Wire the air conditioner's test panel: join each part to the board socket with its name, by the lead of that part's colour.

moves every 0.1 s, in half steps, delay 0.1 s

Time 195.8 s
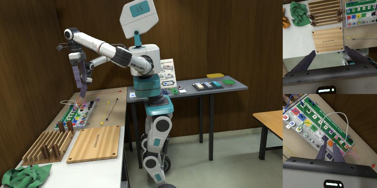C520 R361638649468594490437487577026e422573722 L408577525500600500495500600128e470541497

R537478535552462445503
R537488557552470448500
R540496578550476452500e484486425
R540506600543486459500e493490462
R537514616537496469500e498484492
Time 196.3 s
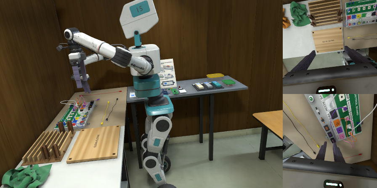C520 R371634664513594532413495549029e414564699 L408577525500600500495500600128e470541497

R533522626530504476500e506486520
R531528629526510481500e508506536
R531536625524510485500e509520541
R531542615521508485500
R528542589518506488500
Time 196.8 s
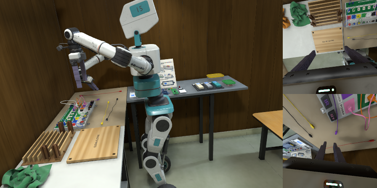C520 R380642698533578554415499553029e415564704 L408577525500600500495500600128e470541497

R521540563514502490500
R512530536509500494500
R505518515
R501508503
hold
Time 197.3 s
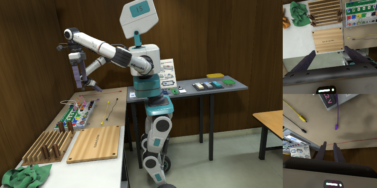C520 R384649711539571559416500555029e416571708 L408577525500600500495500600128e470541497

hold
R486500489500498500500
R472502477500496500500
R458514468500494500500
R453530470500494500497
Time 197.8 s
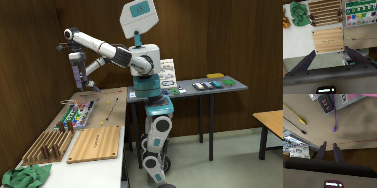C520 R379651706537571560415500553029e414574700 L408577525500600500495500600128e470541497

R469546485
R491556503
R501544510
R501522506
R499508502
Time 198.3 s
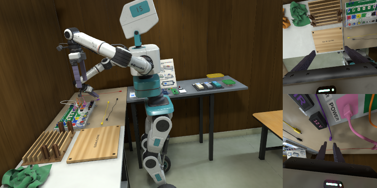C520 R375661706537571561414500551026e414583692 L408577525500600500495500600128e470541497

R500502500500498500500
hold
hold
hold
R505514508
R510528514
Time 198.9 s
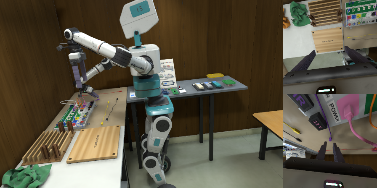C520 R375662706536571561414500551026e414584692 L408577525500600500495500600128e470541497

R508528510
R502518504501500503484
hold
R500502500
Re497496493
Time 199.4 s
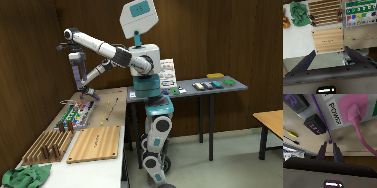C520 R377667708535571561414499551026e414586693 L408577525500600500495500600128e470541497

hold
hold
hold
hold
R500502500
R500512500
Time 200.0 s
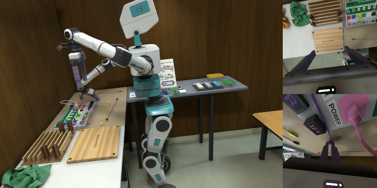C520 R376667708535571561414499551011e414585693 L408577525500600500495500600128e470541497

R500524500498500499494
hold
R502510501500500500500
hold
R500510500
hold
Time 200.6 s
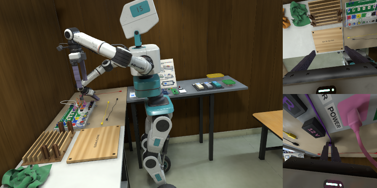C520 R376669707536571561414500551010e415587691 L408577525500600500495500600128e470541497

hold
R499492497496502502500
R495472492493504507500
R489436484485510516500
R486412474472516525500e506406587
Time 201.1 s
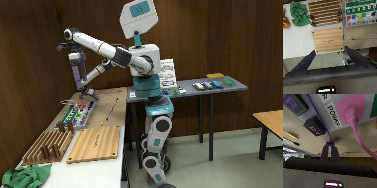C520 R376666707535573559415499552010e414584694 L407577525500600500495500600128e470541497

R483406470462524533500
R483414468457528537500
R480424461454528542500
R474436455455528545500
R471450446455526547500
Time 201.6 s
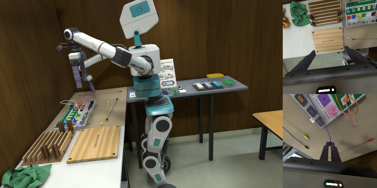C520 R371644698516596525429494570010e422563722 L408577525500600500495500600128e470541497

R467466436458524551500
R461484427461522553500
R458498421464520553500e538512541
R459516419465518551500e527524529
R462534423467516550500
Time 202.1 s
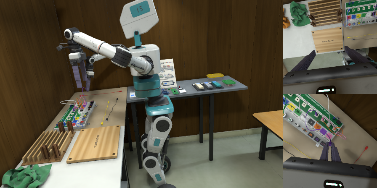C520 R360636678465593486451494587010e437564741 L408577525500600500495500600128e470541497

R469556437473514542500
R478574453479510532500
R488578471486506522500
R494570487491504513500
R498548496496502507500
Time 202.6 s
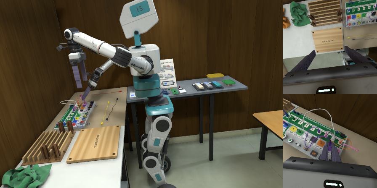C520 R354652665437573474461499592010e437580741 L408577525500600500495500600128e470540497

R500528500
hold
hold
hold
R499510502
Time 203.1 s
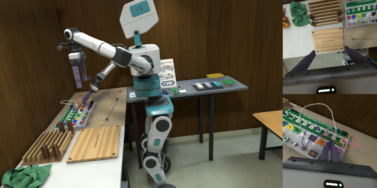C520 R354657664436572473462500592010e438582740 L408577525500600500495500600128e470540497

R499516502
R500518500
R500516500
R502516501501500498500
R503520502
